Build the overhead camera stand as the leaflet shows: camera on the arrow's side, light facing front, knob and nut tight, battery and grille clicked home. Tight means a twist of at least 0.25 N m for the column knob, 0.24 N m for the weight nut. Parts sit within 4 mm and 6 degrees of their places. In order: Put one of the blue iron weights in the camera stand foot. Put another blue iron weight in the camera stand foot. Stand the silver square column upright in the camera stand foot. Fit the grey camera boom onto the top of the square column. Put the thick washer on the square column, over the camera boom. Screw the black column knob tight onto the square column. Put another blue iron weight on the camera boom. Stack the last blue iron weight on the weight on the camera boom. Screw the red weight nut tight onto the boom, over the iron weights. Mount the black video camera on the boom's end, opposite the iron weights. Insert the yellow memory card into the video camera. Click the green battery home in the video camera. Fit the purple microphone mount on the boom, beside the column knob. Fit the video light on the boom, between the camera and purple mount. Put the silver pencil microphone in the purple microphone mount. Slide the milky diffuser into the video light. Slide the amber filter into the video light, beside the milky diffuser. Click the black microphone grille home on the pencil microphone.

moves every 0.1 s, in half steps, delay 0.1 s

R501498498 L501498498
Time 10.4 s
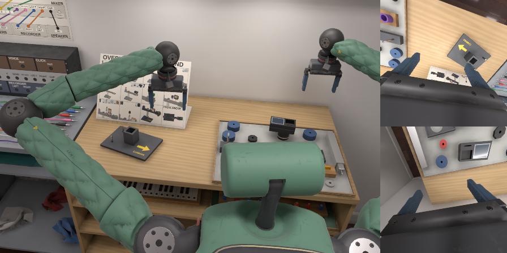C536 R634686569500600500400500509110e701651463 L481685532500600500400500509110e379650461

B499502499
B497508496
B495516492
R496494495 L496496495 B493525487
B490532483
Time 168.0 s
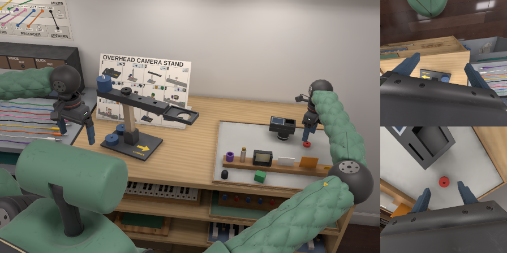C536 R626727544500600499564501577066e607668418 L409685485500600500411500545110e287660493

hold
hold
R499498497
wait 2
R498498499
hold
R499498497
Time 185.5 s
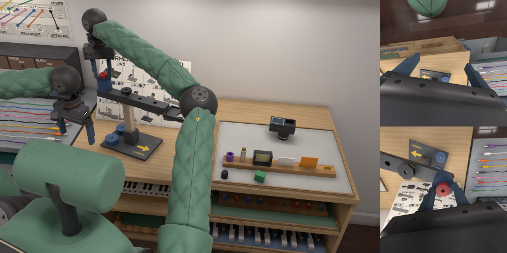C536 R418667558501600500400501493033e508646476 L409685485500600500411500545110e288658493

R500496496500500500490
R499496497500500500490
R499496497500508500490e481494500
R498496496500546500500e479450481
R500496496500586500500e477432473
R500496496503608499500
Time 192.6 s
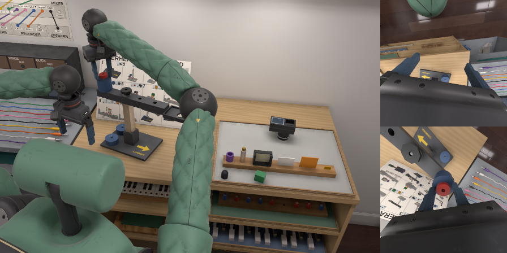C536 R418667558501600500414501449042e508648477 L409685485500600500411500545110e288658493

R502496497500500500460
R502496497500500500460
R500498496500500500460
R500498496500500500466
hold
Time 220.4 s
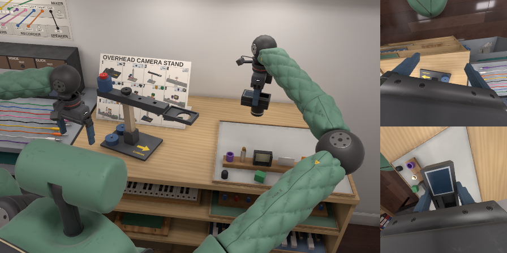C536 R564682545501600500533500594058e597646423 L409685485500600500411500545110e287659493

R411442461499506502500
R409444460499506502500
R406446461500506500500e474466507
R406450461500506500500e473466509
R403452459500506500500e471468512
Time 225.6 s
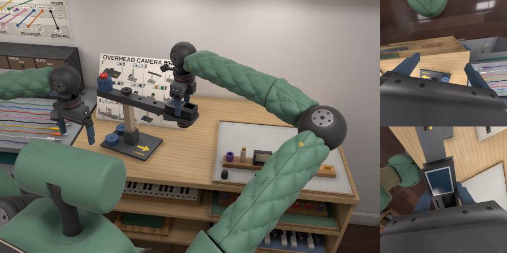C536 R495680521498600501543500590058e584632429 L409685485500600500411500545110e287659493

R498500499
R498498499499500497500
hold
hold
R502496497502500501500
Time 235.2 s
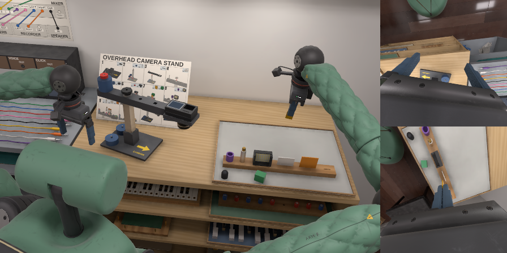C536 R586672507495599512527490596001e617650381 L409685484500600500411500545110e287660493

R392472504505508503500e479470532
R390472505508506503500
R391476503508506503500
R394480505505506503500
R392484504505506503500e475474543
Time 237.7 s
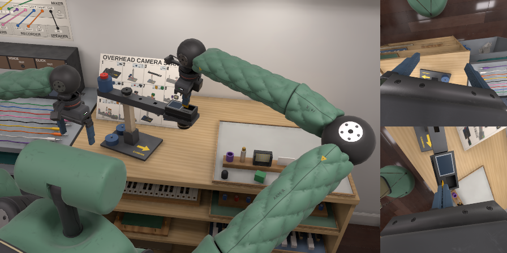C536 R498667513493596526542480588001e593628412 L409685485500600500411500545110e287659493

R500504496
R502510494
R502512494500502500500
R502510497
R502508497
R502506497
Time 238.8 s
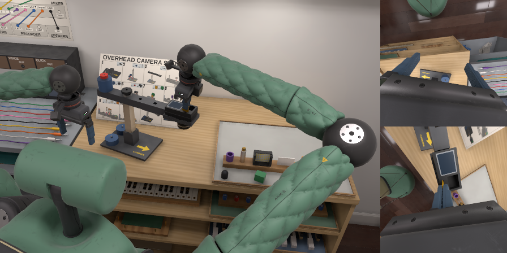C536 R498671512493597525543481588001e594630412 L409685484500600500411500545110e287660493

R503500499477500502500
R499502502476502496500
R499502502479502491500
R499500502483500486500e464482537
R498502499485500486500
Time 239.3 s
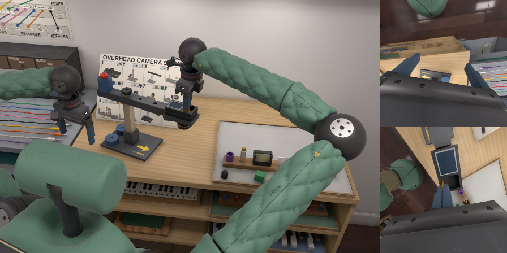C536 R499672513493600507544497590001e590630419 L409685485500600500411500545110e287660493

R498502499
R499504497498500496500
hold
hold
hold
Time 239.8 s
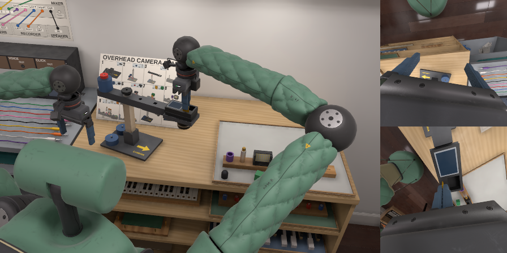C536 R498673513500600500544500590001e586627422 L409685485500600500411500545110e288659493

hold
hold
R501504498
R502510497
R502512497
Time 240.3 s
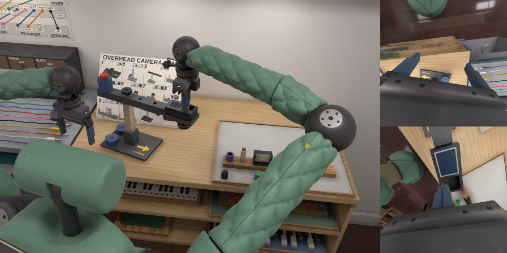C536 R498673513500600500544500590001e586627422 L409685485500600500411500545110e287659493

R500508496
R499504497
hold
hold
R501498498500500500540
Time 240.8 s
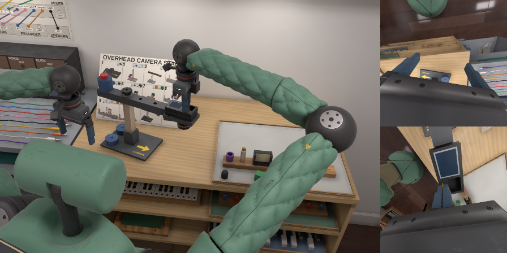C536 R498675513500600500544500590001e586628423 L409685484500600500411500545110e287659493

R501498498500500500540
R500498496500500500540
R500498496500500500530
hold
hold
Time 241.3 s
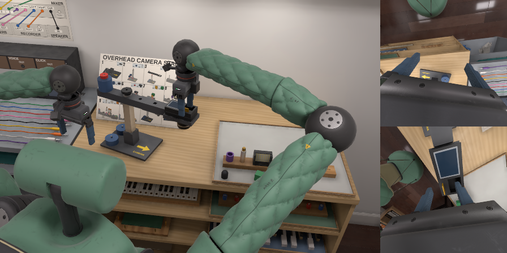C536 R498676513500600500544500590054e586628423 L409685485500600500411500545110e287659493

R502492497
R502476497502498501500
R508460495502494501500
R529450488500482500500
R556454479500470500500e523510475
R577478473500464500500e539524466
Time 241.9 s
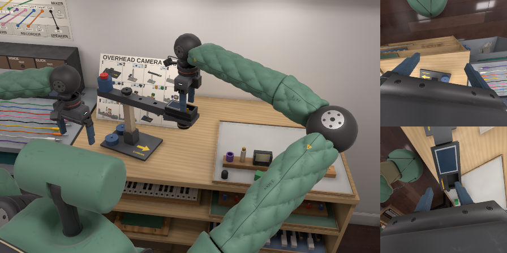C536 R500669513500600500539500592054e587627421 L409685485500600500411500545110e288659493

R582508472500462500500e548540467
R580526476500462500500e549548472
R576532478500460500500e546550473
R570536476500460500500
R566538476500462500500
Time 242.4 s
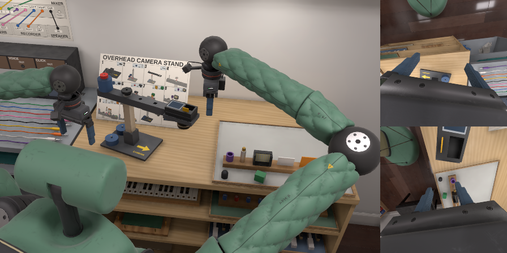C536 R520671507500600500505500600054e600636410 L409685485500600500411500545110e287659493

R565538477498462499500
R563540479498462499500
R562544481500460500500e532546473
R561546480500462500500e529542469
R558546480500462500500
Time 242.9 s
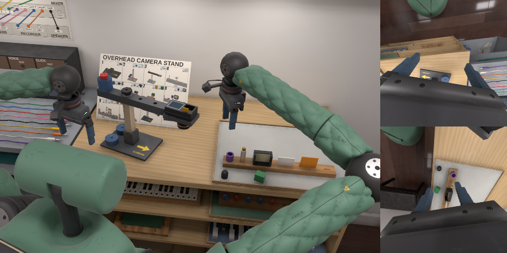C536 R539683501500600500467500594054e611650399 L409685485500600500411500545110e287660493

R558548480500462500500
R555550481500462500500
R558554480501462498500
R555556481500462500500
R555560481500462500500e522542466
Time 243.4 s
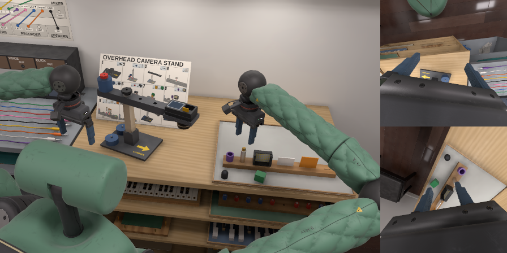C536 R552695498500600500440500580054e617660391 L409685485500600500411500545110e287660493

R554566483500462500500
R551572483500462500500
R549580484500464500500
R540578486501470498500
R525564490501482498500e509530487
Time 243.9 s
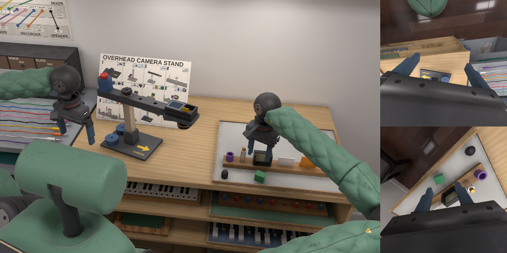C536 R566716493500600500415500553054e623674381 L409685485500600500411500545110e287660493

R510544495
R501520498
R499504497500500500500
hold
hold
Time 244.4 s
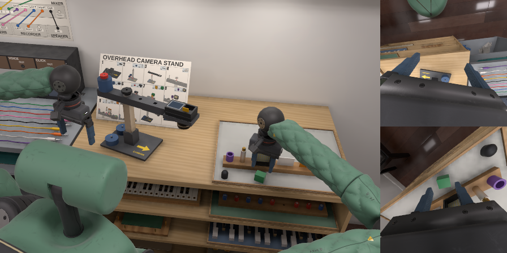C536 R569724493500600500412500548054e624676379 L409685485500600500411500545110e287660493

R500512500
R500526500
R500536500500498500500
R501536498
R501528498
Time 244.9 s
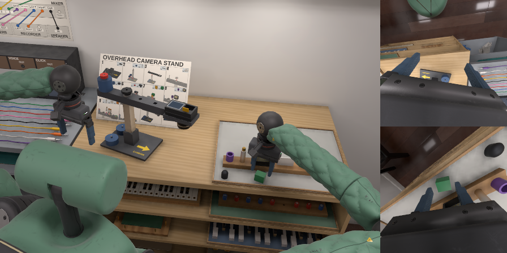C536 R569730493500600500412500548054e624678380 L409685485500600500411500545110e287660493

R499520497
hold
R499502497
hold
R501498498
R501498498500500500460
R501498498500500500460
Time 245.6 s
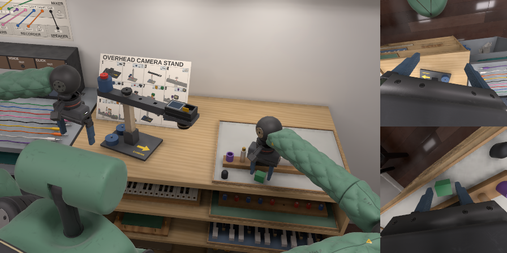C536 R569734493500600500412500547054e625680380 L409685484500600500411500545110e287660493

R499498497500500500460
R499496497500500500460
R499496497500500500490
R501498498500500500490
R501496498502500501490
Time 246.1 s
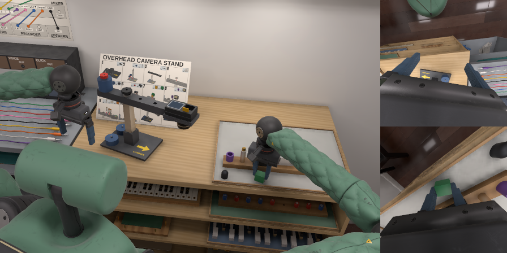C536 R569734493500600500412500547035e625680380 L409685484500600500411500545110e287660493

R499490497
R498480499
R496460500e495482511
R492438502e494472513
R482412505503500499500e491464518
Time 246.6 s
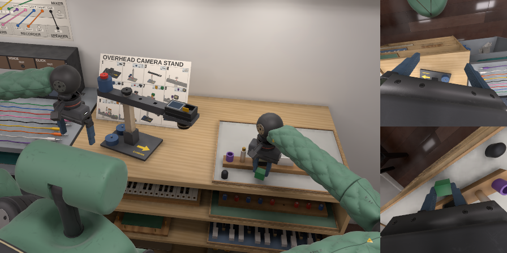C536 R568729493500600500412500548035e624679379 L409685484500600500411500545110e287660493

R470398509504498500500e488462526
R464392512504498500500e484456532
R458392513
R454394516504500500500
R450394518506498502500
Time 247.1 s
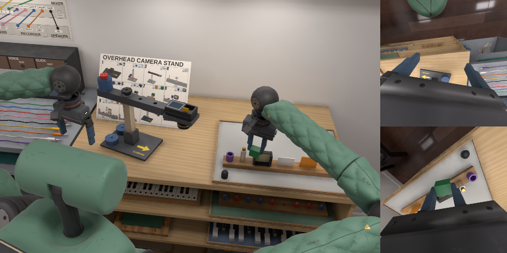C536 R560703496500600503412498547035e621668384 L409685484500600500411500545110e287660493

R448398519e475456546
R448398519504498500500e470448547
R442400520506498502500e467448548
R440404519e467454548
R439404520506500502500e462450552
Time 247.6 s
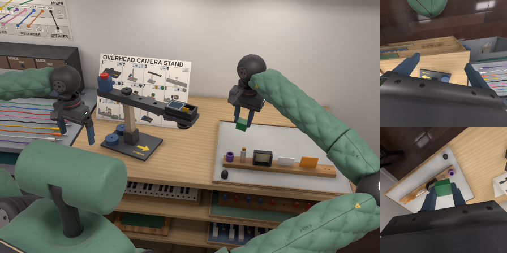C536 R546678502498600508411495545035e615655394 L409685485500600500411500545110e287660493

R437406524
R433408523506498502500
R430414524506498502500
R426416526506498502500e448452555
R421424527e444452557
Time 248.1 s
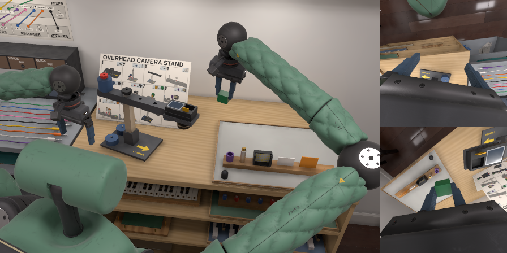C536 R528654509497599512411492544035e604642406 L409685485500600500411500545110e287660493

R414438530504498500500e442460560
R406460532506498502500e442470565
R414508530e456492557
R430552524504500500500e476516549
R457584515503500502500e496536536
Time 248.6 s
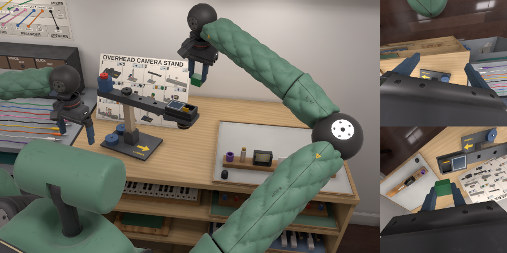C536 R506647517497599515410490543035e590631420 L408685485500600500411500545110e287659493

R480588506503498502500e509542523
R491576499
R495554497
R498524496
hold
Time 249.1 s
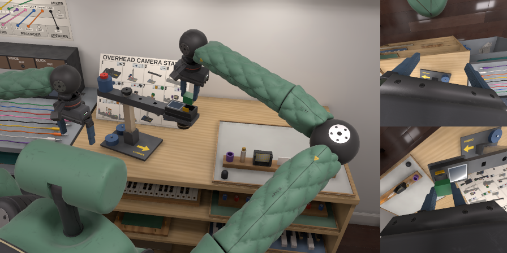C536 R501666519496598517410489542035e592640425 L409685484500600500411500545110e287659493

R502496497
hold
hold
hold
hold
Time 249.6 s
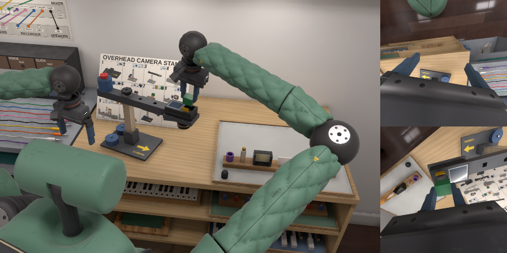C536 R501666519496598517410489542035e592640424 L409685485500600500411500545110e287659493

R502496497
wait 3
R501504498
R501510498
R501512498
R501510498
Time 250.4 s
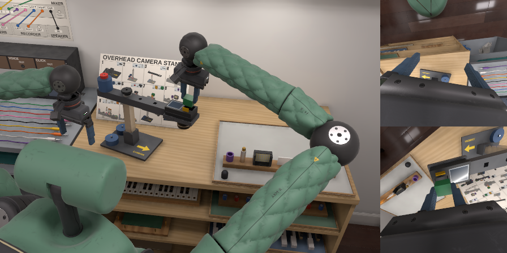C536 R501668519496598517410489542035e592641425 L409685485500600500411500545110e287659493

R500508496
R500508496
R502504494
R502502494
R503498492500502500500
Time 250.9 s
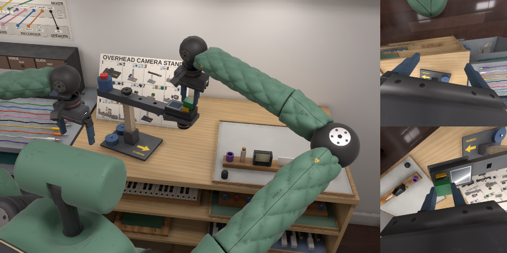C536 R501670519496598517410489542035e593642425 L409685485500600500411500545110e287659493

R503498492496502500500
R500500496488500500500
R500502500484500499500
R501502503483500496500
R501502503482500495500
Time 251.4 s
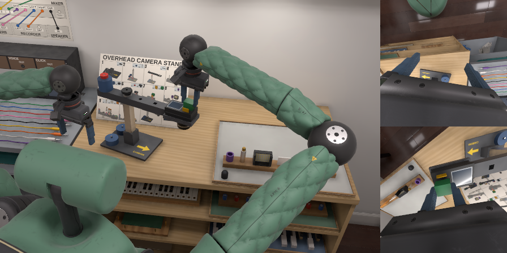C536 R502671519496600509410493543035e592642427 L409685485500600500411500545110e287659493

R498502499486500496500e477494525
R500504500493502496500
hold
R499500497498500499500
R499498497
